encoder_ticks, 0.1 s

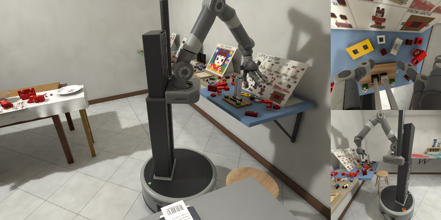R joints -18 23 19 114 -46 54 104, 509 217 889, 18 -19 -96, 48 -84 26, 59, tips 0 -43 176, 30 125 157, 0 40 178, -30 124 157. Torso joints 685. Base. Camera 209 -1232 1427, -19 87 -45, 98 18 -7
1841,2310,2260,3350,1521,2659,3228,59,0,-43,176,30,125,157,0,40,178,-30,124,157,685,0,0,2048

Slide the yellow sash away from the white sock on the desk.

1759,2364,2241,3298,1399,2705,3195,60,0,-42,176,30,126,156,0,40,178,-30,124,158,685,0,0,2048
